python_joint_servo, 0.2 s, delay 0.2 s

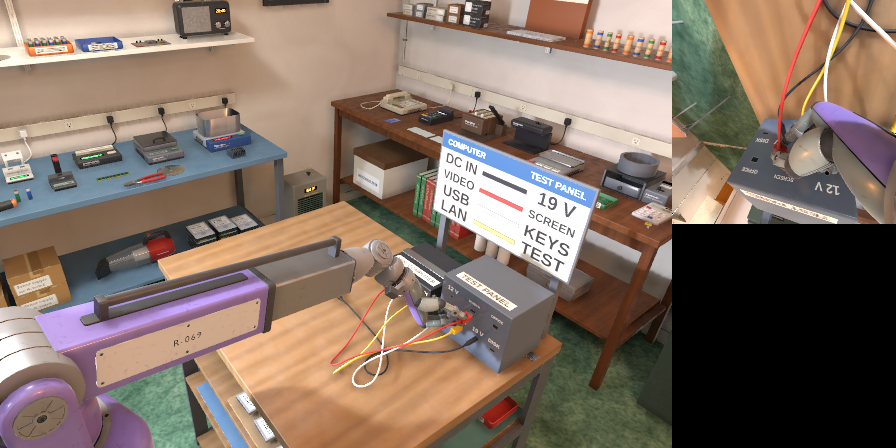R joints 15 79 185 -52 -56 -101, 732 -364 115, 31 -95 -1, 2 2 -100, 0, tips 17 40 123, 16 61 122, 7 33 70, -8 28 64, -17 31 56. Torso joints 702. Base. Camera -114 -554 825, 74 45 -50, 53 -85 2
arm.servo_j([0.265, 1.385, 0.185, -0.901, -0.982, -1.771])
arm.gripper.move(0.000)
arm.move_thumb(0.017, 0.040, 0.123)
arm.move_index(0.016, 0.061, 0.122)
arm.move_middle(0.007, 0.033, 0.070)
arm.move_ring(-0.008, 0.028, 0.064)
arm.move_little(-0.017, 0.031, 0.056)
torso.move(0.702)
base.move(0.000, 0.000, 0.000)

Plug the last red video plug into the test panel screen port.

arm.servo_j([0.264, 1.385, 0.184, -0.902, -0.983, -1.770])
arm.move_thumb(0.017, 0.054, 0.117)
arm.move_index(0.017, 0.050, 0.119)
arm.move_middle(0.007, 0.032, 0.070)
arm.move_ring(-0.008, 0.029, 0.063)
arm.move_little(-0.017, 0.031, 0.057)
